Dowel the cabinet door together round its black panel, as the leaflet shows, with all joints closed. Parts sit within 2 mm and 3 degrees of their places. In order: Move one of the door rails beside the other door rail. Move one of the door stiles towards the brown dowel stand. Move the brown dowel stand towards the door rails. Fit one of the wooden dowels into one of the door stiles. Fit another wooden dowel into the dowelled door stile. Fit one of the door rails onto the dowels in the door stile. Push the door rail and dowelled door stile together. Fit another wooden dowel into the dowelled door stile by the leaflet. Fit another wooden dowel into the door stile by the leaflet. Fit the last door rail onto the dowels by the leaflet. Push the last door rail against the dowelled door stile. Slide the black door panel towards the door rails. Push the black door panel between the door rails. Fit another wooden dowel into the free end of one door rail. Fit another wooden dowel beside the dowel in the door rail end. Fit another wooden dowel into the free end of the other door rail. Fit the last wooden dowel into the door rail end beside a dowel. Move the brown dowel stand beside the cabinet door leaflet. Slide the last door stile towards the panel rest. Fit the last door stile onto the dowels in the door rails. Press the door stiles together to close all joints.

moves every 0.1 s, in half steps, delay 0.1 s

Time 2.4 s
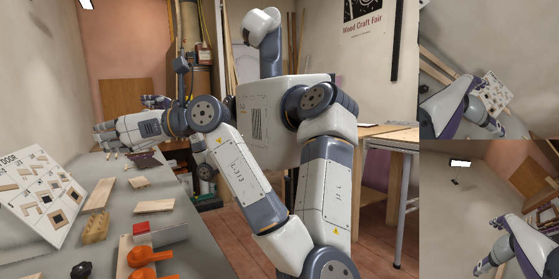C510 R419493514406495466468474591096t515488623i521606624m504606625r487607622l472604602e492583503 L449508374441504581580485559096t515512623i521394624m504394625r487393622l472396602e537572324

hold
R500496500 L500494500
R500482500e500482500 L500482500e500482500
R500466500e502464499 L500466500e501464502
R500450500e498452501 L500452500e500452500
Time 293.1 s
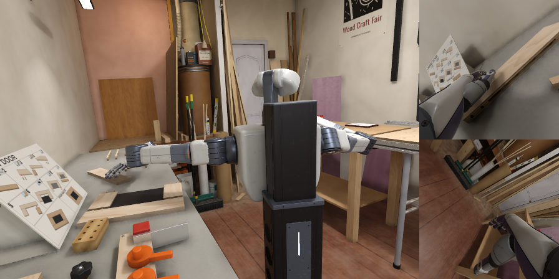C510 R640583597531594514460500592096t515491624i521603625m504603625r487604622l472601604e684566509 L372593528470593477573538557034t567411586i532366606m505358613r479366608l454388594e418548472

L514454507501506497500e503456498
L524450510499512496500l500499500e503454493
L536456510498522494500e500470478
L544466509498532494500e496494469
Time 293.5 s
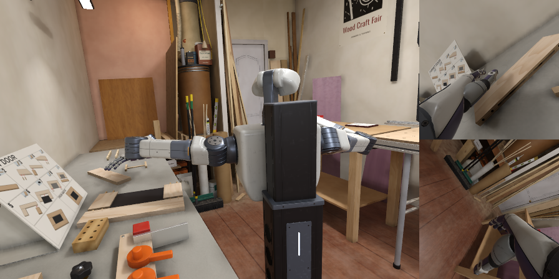C510 R639583597531594514460500592096t515491624i521603625m504603625r487604622l472601604e684566509 L376584529471593478577536553036t568412586i532366606m505356612r478365607l453386593e418540470

L549478508499536491500e494510463
L551482511499538491500
L554482512499538491500
L554482512499540491500
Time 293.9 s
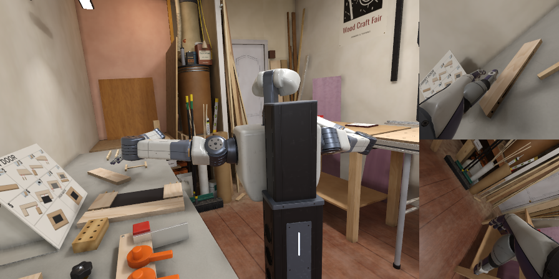C510 R639583597531594514460500592096t515491624i521603625m504603625r487604622l472601604e684566509 L386579531471595485590532530036t568412586i532366606m505356612r478365607l453386593e417543463

L551480511499538488500
L551482511499538488500
L551482511499538491500
L554480512499540491500
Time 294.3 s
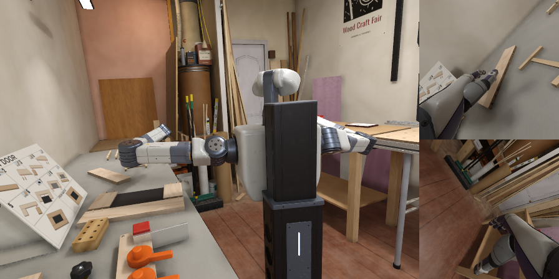C510 R639583597531594514460500592096t515491624i521603625m504603625r487604622l472601604e684566509 L397575534475596492597526504036t568412586i532366606m505356612r478365607l453386593e416547458

L554480512499538491500
L554480512499538488500
L552482513499538488500
L552482513499540491500
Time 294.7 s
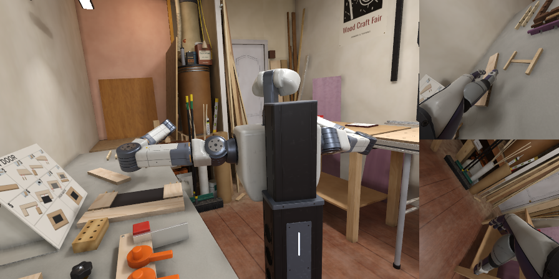C510 R639583597531594514460500592096t515491624i521603625m504603625r487604622l472601604e684566509 L408571537480598497595519477036t568412586i532366606m505356612r478365607l453386593e416549455

L552482513499540491500
L552480513499538491500
L552480513499538488500
L552480513501538490500
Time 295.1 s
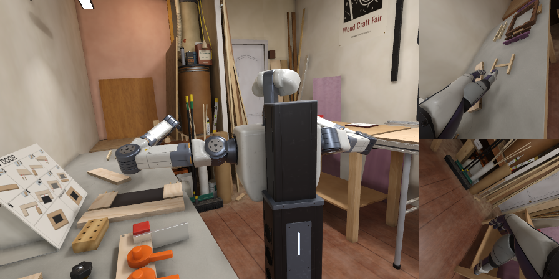C510 R639583597531594514460500592096t515491624i521603625m504603625r487604622l472601604e684566509 L419568539485599501587514452036t568412586i532366606m505356612r478365607l453386593e416550454

L554482512499540491500
L551482511499538491500
L552480513498538489500
L552480513499538488500
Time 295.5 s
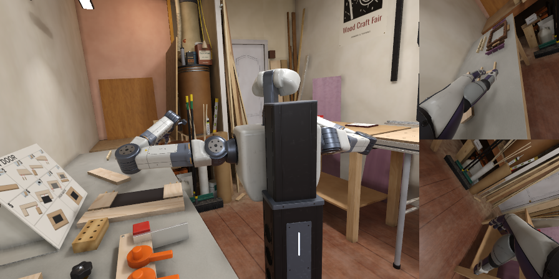C510 R639583597531594514460500592096t515491624i521603625m504603625r487604622l472601604e684566509 L430564542492600503571508430036t568412586i532366606m505356612r478365607l453386593e416549454

L552482513501538490500
L552482513501540490500
L552480513499540491500
L551480514498538489500
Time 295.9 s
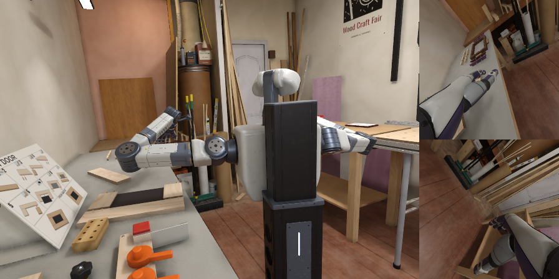C510 R639583597531594514460500592096t515491624i521603625m504603625r487604622l472601604e684566509 L442560544500600504549503413036t568412586i532366606m505356612r478365607l453386593e416547455

L551482514498538489500
L553482515499538488500
L553482515501538490500
L551482514499538491500
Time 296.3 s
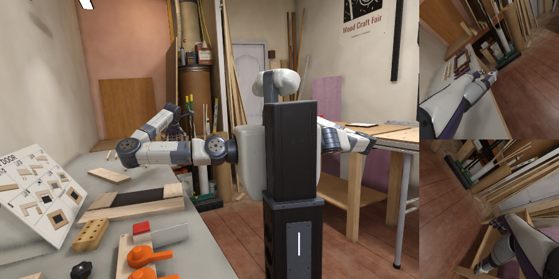C510 R639583597531594514460500592096t515491624i521603625m504603625r487604622l472601604e684566509 L453556547508600501523499403036t568412586i532366606m505356612r478365607l453386593e416543458

L552482513499540491500
L553480515501540490500
L553480515501538490500
L552482516498538489500
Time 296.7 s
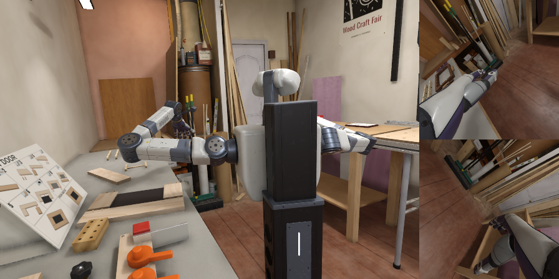C510 R639583597531594514460500592096t515491624i521603625m504603625r487604622l472601604e684566509 L465551550514599497492498400036t568412586i532366606m505356612r478365607l453386593e417538463

L552482516498538489500
L552482516501538490500e509468528
L552482513501538490500
L552480513499538491500
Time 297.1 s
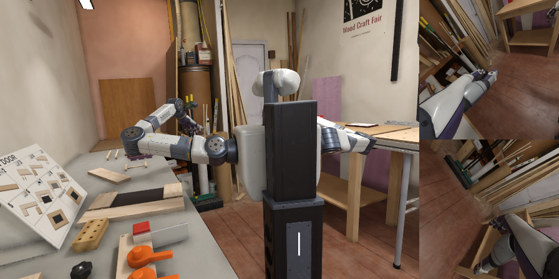C510 R639583597531594514460500592096t515491624i521603625m504603625r487604622l472601604e684566509 L476548553519598491465499406036t568412586i532366606m505356612r478365607l453386593e419532469

L545484513499532491500
L536488510500526493500
L521494505499514496500
hold
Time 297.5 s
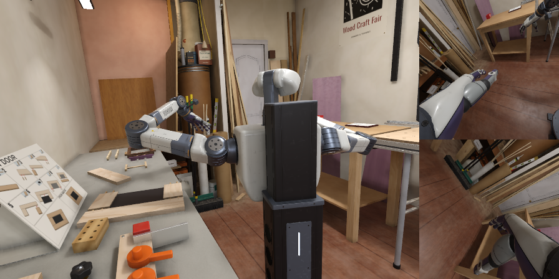C510 R640583597531594514460500592096t515491624i521603625m504603625r487604622l472601604e684566509 L483545555521597487448500414036t568412586i532366606m505356612r478365607l453386593e421528475

hold
hold
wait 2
R500494500e502492499 L500492500e501490497
R500480500e502476499 L500478500e501476497
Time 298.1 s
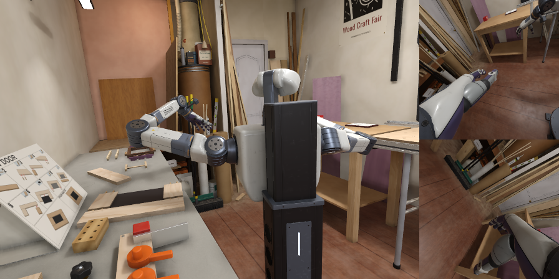C510 R639582597531594514460500592096t515491624i521603625m504603625r487604622l472601604e684565509 L484545555522597487448500414036t568412586i532366606m505356612r478365607l453386593e421527475

R500460500e500464500 L500462500500502500500e500462500
R500448500e498454501 L500450500e501454502
R500448500e499454503 L500448500500500500500e501452502
R500452500e498456501 L500452500e500456500
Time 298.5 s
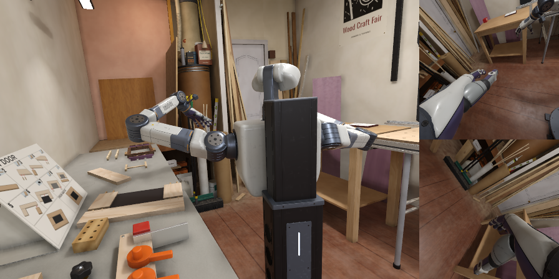C510 R639574597531594514460500592096t515491624i521603625m504603625r487604622l472601604e683557510 L484536555522597487447500415036t568412586i532366606m505356612r478365607l453386593e421518475

R500456500e500458500 L500456500e500458500
R500458500e500458500 L500458500e500458500
R500462500e502460499 L500462500e499460498
R500474500e502464496 L500474500e498464497
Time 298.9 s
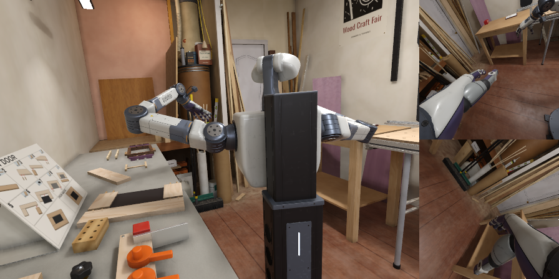C510 R639565597531594514460500592096t515491624i521603625m504603625r487604622l472601604e683548510 L484527555522597487448500415036t568412586i532366606m505356612r478365607l453386593e421510475

hold
hold
hold
hold
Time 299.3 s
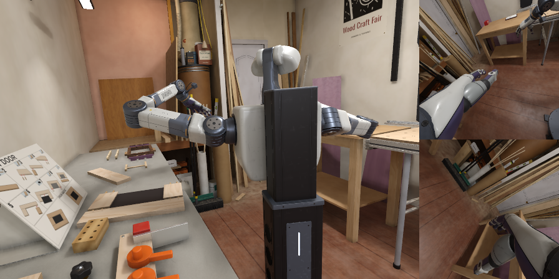C510 R639563597531594514460500592096t515491624i521603625m504603625r487604622l472601604e684546509 L484525555522597487448500415036t568412586i532366606m505356612r478365607l453386593e421507475

hold
hold
B500500501
B500500505
B500500511
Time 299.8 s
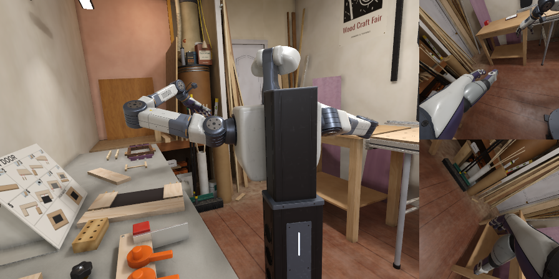C510 R639563598531594514459500591096t515491624i521603625m504603625r487604622l472601604e683546510 L483525555522597487448500414036t568412586i532366606m505356612r478365607l453386593e421507474

B500500516
B500500521
B500500527
B500500532
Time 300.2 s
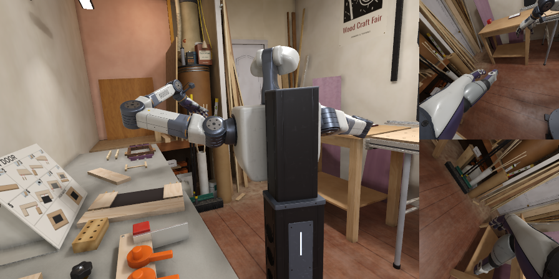C510 R629563602530594516454500589096t515491624i521603625m504603625r487604622l472601604e679546517 L477525550523597488454500411036t568412586i532366606m505356612r478365607l453386593e419507466

B500500536
B500500541
B500500546
B500500550
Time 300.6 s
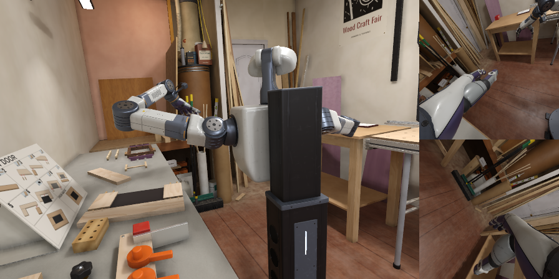C510 R612563609528594519445500584096t515491624i521603625m504603625r487604622l472601604e669546531 L466525541524597491463500407036t568412586i532366606m505356612r478365607l453386593e418507449

B500500554
B500500558
B500500563
B500500567
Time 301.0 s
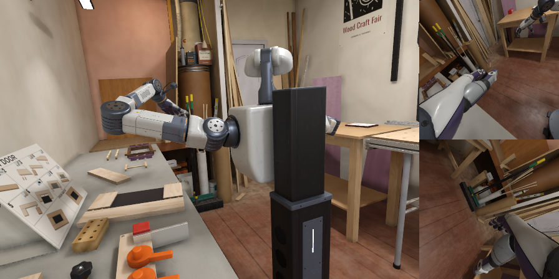C510 R580563616524594524430500572096t515491624i521603625m504603625r487604622l472601604e652546549 L449525522525597495481500402036t568412586i532366606m505356612r478365607l453386593e419507424

B500500569
B500500571
B500500575
B500500579
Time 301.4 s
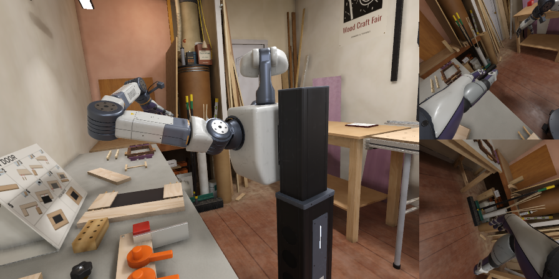C510 R548563617520594528418500558096t515491624i521603625m504603625r487604622l472601604e627546566 L437525500526597500499500400036t568412586i532366606m505356612r478365607l453386593e426507395

B500500581
B500500583
B500500585
B500500585
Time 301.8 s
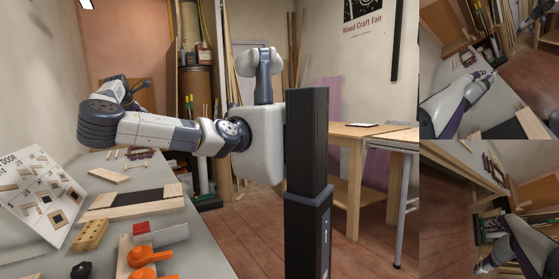C510 R506563609512594532407500536096t515491624i521603625m504603625r487604622l472601604e595546579 L426525469525597506524500403036t568412586i532366606m505356612r478365607l453386593e441507364

B500500586
B500500588
B500500589
B500500588
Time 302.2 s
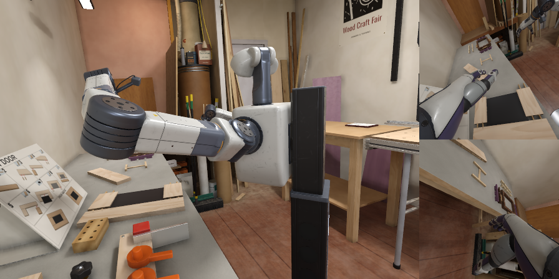C510 R465563590504594534401500511096t515491624i521603625m504603625r487604622l472601604e559546584 L424525434522597512548500412036t568412586i532366606m505356612r478365607l453386593e465507337

B500500589
B500500588
B500500587
B500500587
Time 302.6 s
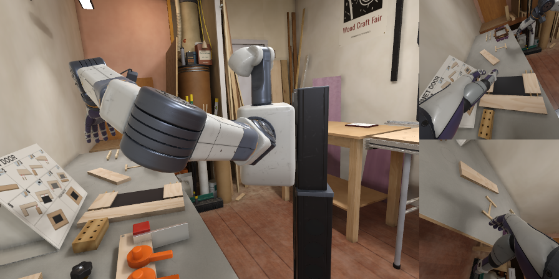C510 R426563556494594533402500482096t515491624i521603625m504603625r487604622l472601604e522546579 L432525395518597518571500430036t568412586i532366606m505356612r478365607l453386593e496507316

B500500584
B500500583
B500500580
B500500578
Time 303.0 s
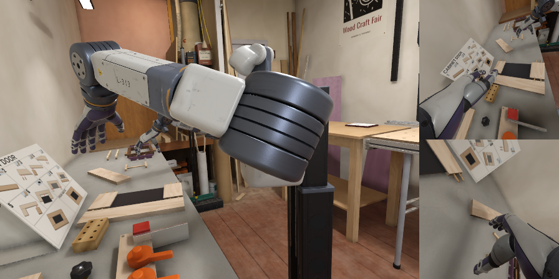C510 R405563525487594531408500461096t515491624i521603625m504603625r487604622l472601604e490546566 L445525369513597522585500447036t568412586i532366606m505356612r478365607l453386593e529507305

B500500576
B500500573
B500500570
B500500566
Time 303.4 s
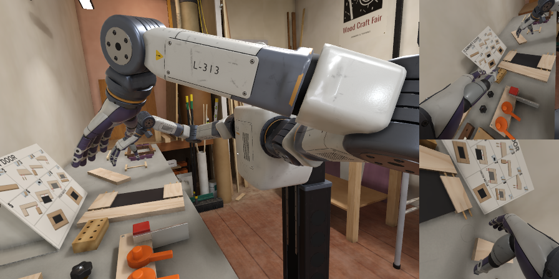C510 R389563484479594527420500439096t515491624i521603625m504603625r487604622l472601604e464546548 L467525343508597525595500470036t568412586i532366606m505356612r478365607l453386593e560507301

B500500562
B500500560
B500500556
B500500552
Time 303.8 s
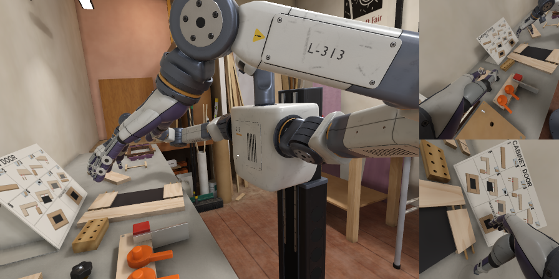C510 R385563457475594523431500428096t515491624i521603625m504603625r487604622l472601604e447546530 L484525330504597525599500485036t568412586i532366606m505356612r478365607l453386593e585507304

B500500546
B500500542
B500500537
B500500533
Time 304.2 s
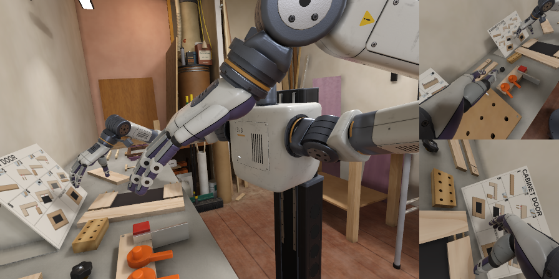C510 R384563431472594519442500418096t515491624i521603625m504603625r487604622l472601604e437546515 L501525320500597526600500500036t568412586i532366606m505356612r478365607l453386593e602507308

B500500527
B500500522
B500500517
B500500512
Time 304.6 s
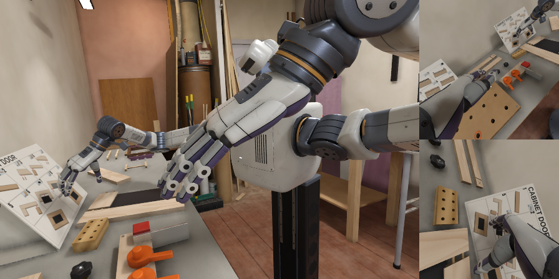C510 R385563420471594518448500415096t515491624i521603625m504603625r487604622l472601604e432546506 L509525317498597526600500506036t568412586i532366606m505356612r478365607l453386593e612507312

B500500506
hold
hold
hold
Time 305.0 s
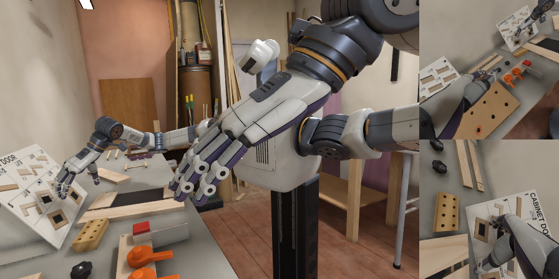C510 R386563418470594517449500414096t515491624i521603625m504603625r487604622l472601604e431546505 L511525316498597526600500508036t568412586i532366606m505356612r478365607l453386593e613507312

hold
hold
R490504528
R480508559500502500500
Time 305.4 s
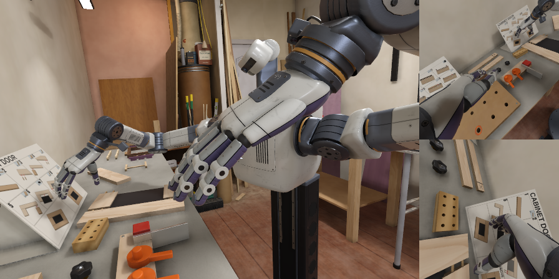C510 R385563419471594517449500414096t515491624i521603625m504603625r487604622l472601604e432545506 L511525316498597526600500508036t568412586i532366606m505356612r478365607l453386593e613507312

R469512591500504500500
R466514603500504500500
R463516609500504500500
R465514608
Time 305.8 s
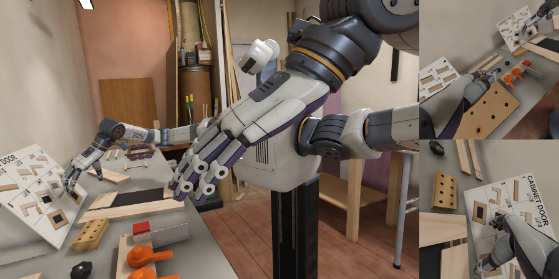C510 R379566439471594518447500415096t515491624i521603625m504603625r487604622l472601604e439541522 L511525316498597526600500508036t568412586i532366606m505356612r478365607l453386593e613507312

R464516611500504500500
R465514608500504500500
R461516611500504500500
R462514608500504500500
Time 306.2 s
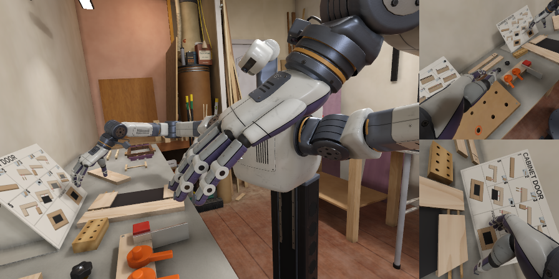C510 R371569462471594519445500416096t515491624i521603625m504603625r487604622l472601604e450531536 L511525316498597526600500508036t568412586i532366606m505356612r478365607l453386593e613507312

R463514609500504500500
R465512608500504500500
R463510609500504500500
R463508609500504500500
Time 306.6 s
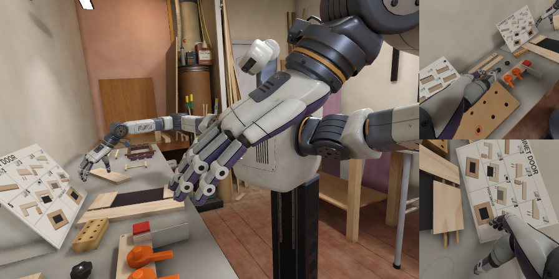C510 R363572487472594519442500418096t515491624i521603625m504603625r487604622l472601604e457523542 L511525316498597526600500508036t568412586i532366606m505356612r478365607l453386593e613507312

R461508611500504500500
R463508609500504500500
R464512611
R465514608502504499500
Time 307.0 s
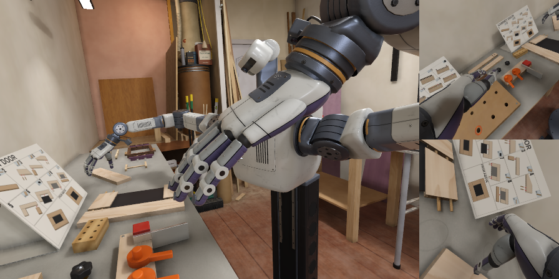C510 R356574510472594520441499420096t515491624i521603625m504603625r487604622l472601604e459521543 L511525316498597526600500508036t568412586i532366606m505356612r478365607l453386593e613507312

R463520607502504499500
R464522604501504502500
R465524598501504502500
R470522588
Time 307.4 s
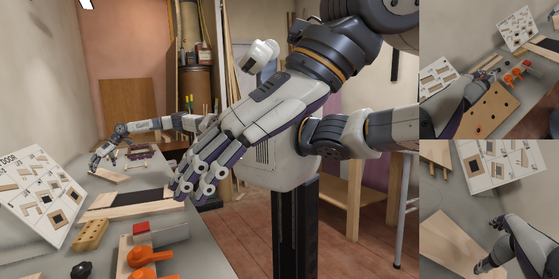C510 R349577529473594521438499421096t515491624i521603625m504603625r487604622l472601604e456525541 L511525316498597526600500508036t568412586i532366606m505356612r478365607l453386593e613507312

R478516563
R486508541
R493504519
hold
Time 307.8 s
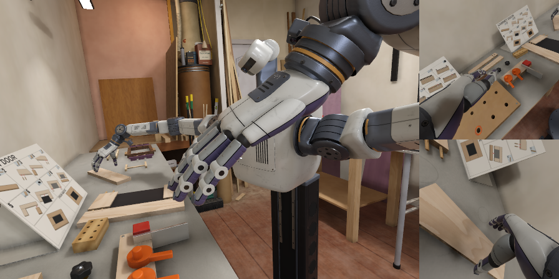C510 R346580538473594521438500421096t515491624i521603625m504603625r487604622l472601604e452530538 L511525316498597525600500508036t568412586i532366606m505356612r478365607l453386593e613507312

R500500500500502500500
hold
hold
hold
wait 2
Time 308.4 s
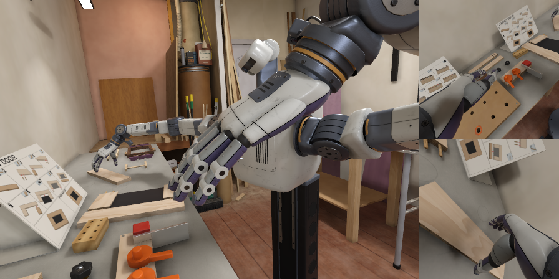C510 R346580538473594521438500422096t515491624i521603625m504603625r487604622l472601604e452530538 L511525316498597525600500508036t568412586i532366606m505356612r478365607l453386593e613507312

hold
R500516500
R500534500
R500546500502500499500
R498544501
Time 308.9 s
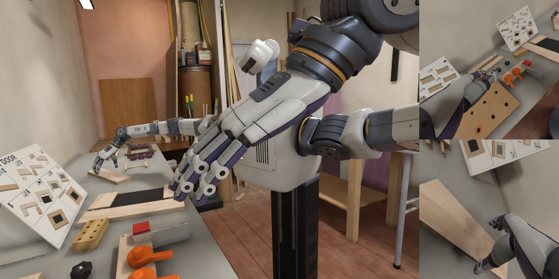C510 R346585538473594521438500422096t515491624i521603625m504603625r487604622l472601604e451531537 L511525316498597525600500508036t568412586i532366606m505356612r478365607l453386593e613507312

R500536500
R501524502
R500512500
R500504500
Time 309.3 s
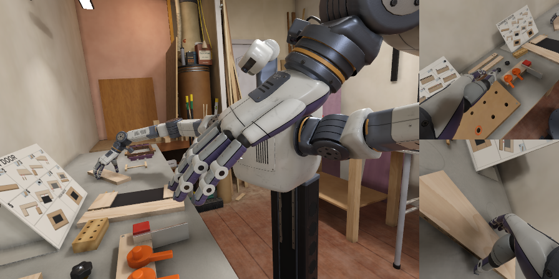C510 R346591539474594522437500422096t515491624i521603625m504603625r487604622l472601604e451532536 L511525316498597525600500508036t568412586i532366606m505356612r478365607l453386593e613507312

hold
Rt500508501i500493501m500494500r500495500l500495503
Rt500514501i500485501m500488500r500489500l500490505
Rt500513500m500488500r500489500l500490504
Rt500501500i500499500m500499500r500493500l500497501
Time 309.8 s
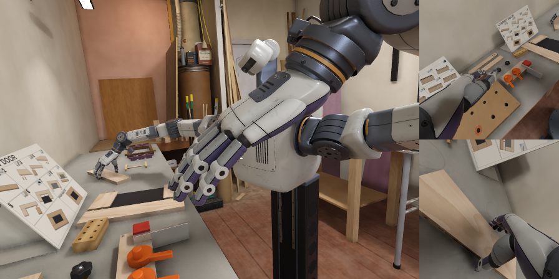C510 R346591538474594522437500422078t515501625i521593626m504594625r487596622l472594608e451532536 L511525316498597526600500508036t568412586i532366606m505356612r478365607l453386593e613507312

Rt500510501i499496501m501500500r500497500
Rt501524500i499489501m500497500l500504499
R500496500t501533498i499484501m500493500
R499484498t501530498i499483500m500492500
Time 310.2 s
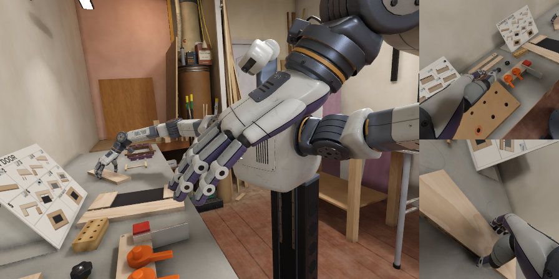C510 R346591539474594522437500422074t516504625i521593626m504594625r487592622l473591609e451532537 L511525316498597525600500508036t568412586i532366606m505356612r478365607l453386593e613507312

R499470498t501531496i500479499m500489499r500496500l500498501
R500456500l500498501
R503454501
R503462501t501530497
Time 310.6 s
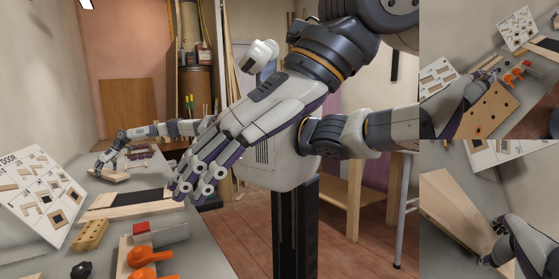C510 R346584538474594522438500422073t516505625i522593625m504593625r487588622l473590609e451531537 L511525316498597525600500508036t568412586i532366606m505356612r478365607l453386593e613507312

R503474501
R500486500
hold
hold
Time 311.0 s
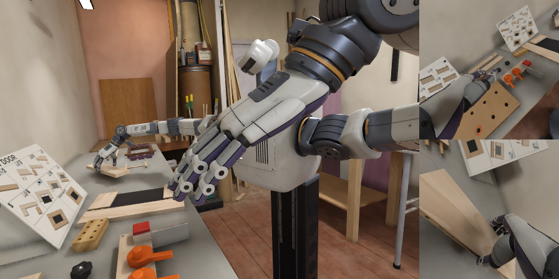C510 R346581539474594522437500422073t516505625i522592625m504593625r487588622l473590609e451530537 L511525316498597525600500508036t568412586i532366606m505356612r478365607l453386593e613507312

hold
hold
hold
hold
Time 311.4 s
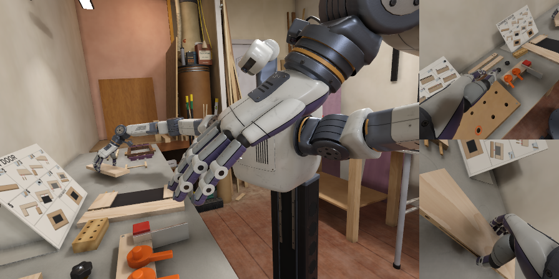C510 R346581538474594522437500422073t516505625i522592625m504593625r487588622l473590609e451530537 L511525316498597525600500508036t568412586i532366606m505356612r478365607l453386593e613507312

hold
hold
R494492473503506498500
R484486444507512496500
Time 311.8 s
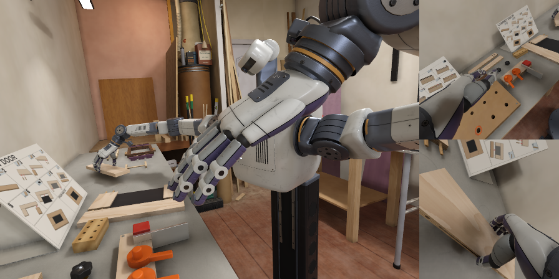C510 R346581538474594522437501422073t516505625i522592625m504593625r487588622l473590609e451530537 L511525316498597525600500508036t568412586i532366606m505356612r478365607l453386593e613507312

R475482413510516491500
R475480399512520489500
R492484392512526492500
R516488395511532498500
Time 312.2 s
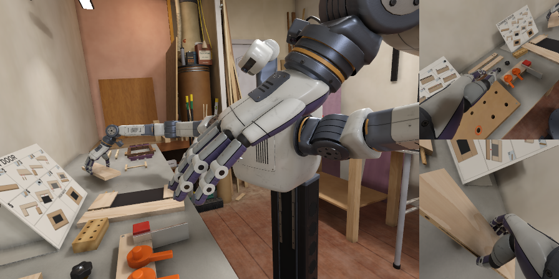C510 R342578518485593532427511433073t516505625i522592625m504593625r487588622l473590609e445535531 L511525316498597525600500508036t568412586i532366606m505356612r478365607l453386593e613507312

R549492409506534501500
R575494428499532506500
R595498448494528509500t500531497
R602498462491526511500e560446556
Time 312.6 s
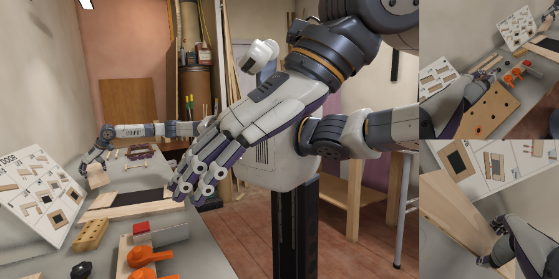C510 R352577504489592537414511449073t516505625i522592625m504593625r487588622l473590609e452529538 L511525316498597526600500508036t568412586i532366606m505356612r478365607l453386593e613507312

R598498477490522509500e561452548
R588496484490518507500
R564496491493512504500
R539498493495508503500
